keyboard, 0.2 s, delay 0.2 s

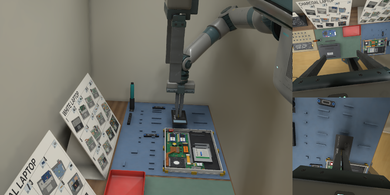R 176 673 1406, 0 100 0, 100 0 -3, 4. L 68 223 716, 0 100 0, 0 0 100, 128. Base. Camera 736, 1 39 92, 100 -3 0

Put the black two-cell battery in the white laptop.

R> d23 f7 s47 x4
